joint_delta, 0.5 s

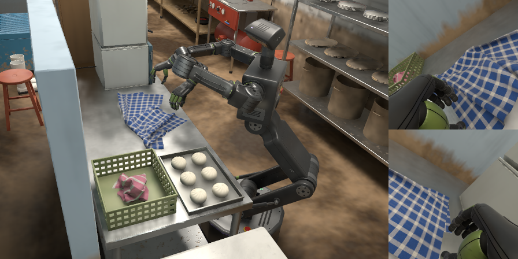R joints 90 32 -91 83 62 -50 41, 641 -88 906, 15 7 -99, 92 36 17, 36, tips 15 21 125, 21 72 126, 4 73 125, -13 73 122, -27 75 109. L joints 114 16 -115 115 84 -102 152, 425 118 903, 6 8 -99, -52 -85 -10, 37, tips 15 -21 124, 21 -73 125, 4 -73 125, -12 -73 122, -28 -75 109. Torso joints 330. Camera -194 1588 1804, 28 -79 -55, -93 -37 7

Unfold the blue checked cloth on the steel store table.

R494482497473511497482531t500484500i500516500m500516500r500514500l500516499 L484504497484505504507531t500516500i500484500m500484500r500484500l500485500
